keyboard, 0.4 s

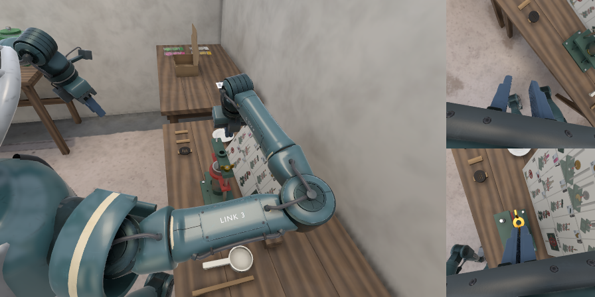R 43 434 559, -2 93 36, 98 -4 17, 3. L -364 371 564, 20 94 27, 79 0 -61, 30. Base. Camera 749, 4 67 74, 100 -5 0

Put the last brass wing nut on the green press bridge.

R> a15 f7 w3 x3
